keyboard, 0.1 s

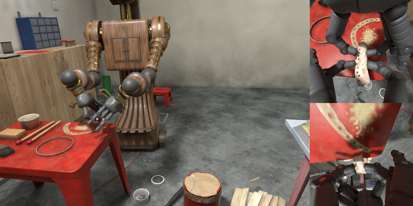R -307 427 992, 44 90 -3, 17 -5 98, 18, tips 0 -24 129, 23 78 145, 0 12 132, -23 79 145. L -289 430 984, -70 71 6, 15 6 99, 24, tips 0 21 130, 23 -102 129, 0 -20 131, -23 -102 129. Camera 980, -2 34 94, 100 5 0

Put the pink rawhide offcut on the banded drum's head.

R> a2 s1 x15 L> a2 s1 x17 thumb 0 -2 -2 index 0 3 3 middle 0 4 -3 ring 0 3 3
